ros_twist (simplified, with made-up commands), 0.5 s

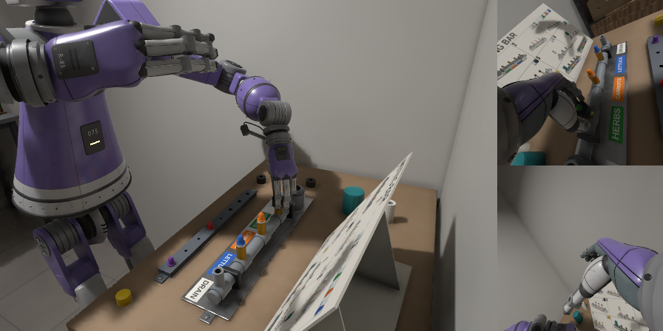R 416 -106 1316, 4 97 -24, 95 4 30, 96, tips 15 -12 123, 21 106 124, 4 106 125, -13 107 122. L 419 215 936, 0 1 -100, -61 79 1, 42, tips 15 -18 124, 24 -76 125, 6 -76 125, -10 -40 65. Base. Camera 712 -427 1356, -46 78 -42, 87 49 -4

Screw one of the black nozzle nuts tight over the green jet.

right_twist: {linear: {x: 0.000, y: 0.000, z: 0.000}, angular: {x: 0.00, y: 0.00, z: 0.00}}
right_gripper: {position: 0.096}
right_thumb: {thumb_x: 0.000, thumb_y: 0.000, thumb_z: 0.000}
right_index: {index_x: 0.000, index_y: 0.000, index_z: 0.000}
right_middle: {middle_x: 0.000, middle_y: 0.000, middle_z: 0.000}
right_ring: {ring_x: 0.000, ring_y: 0.000, ring_z: 0.000}
left_twist: {linear: {x: 0.000, y: 0.000, z: 0.002}, angular: {x: -0.01, y: 0.00, z: 1.81}}
left_gripper: {position: 0.042}
left_thumb: {thumb_x: 0.000, thumb_y: 0.000, thumb_z: 0.000}
left_index: {index_x: -0.002, index_y: 0.002, index_z: 0.000}
left_middle: {middle_x: 0.000, middle_y: 0.000, middle_z: 0.000}
left_ring: {ring_x: 0.000, ring_y: 0.000, ring_z: 0.000}
cmd_vel: {linear: {x: 0.000, y: 0.000}, angular: {z: 0.000}}
